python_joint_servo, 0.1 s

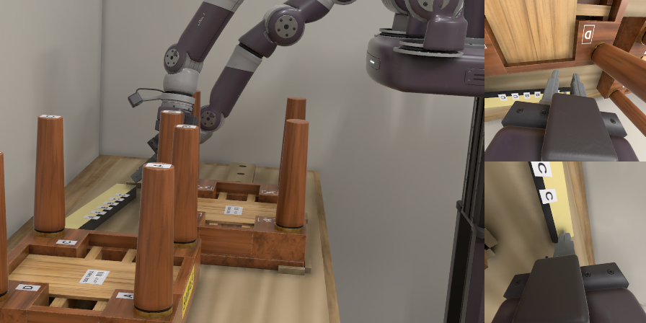R joints -10 87 30 36 15 -20 -91, 662 -100 910, 74 4 -67, 67 -10 73, 0. L joints -11 76 -1 74 -30 34 -153, 555 161 997, 6 27 -96, 15 95 28, 26. Torso joints 956. Base. Camera 329 1748 1391, 5 -97 -22, -100 -6 6
right.servo_j([-0.180, 1.517, 0.517, 0.623, 0.264, -0.357, -1.596])
right.gripper.move(0.000)
left.servo_j([-0.184, 1.319, -0.017, 1.298, -0.527, 0.590, -2.674])
left.gripper.move(0.026)
torso.move(0.956)
base.move(0.000, 0.000, 0.000)

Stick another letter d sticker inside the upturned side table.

right.servo_j([-0.179, 1.464, 0.544, 0.656, 0.256, -0.363, -1.589])
left.servo_j([-0.186, 1.292, -0.017, 1.318, -0.520, 0.598, -2.680])
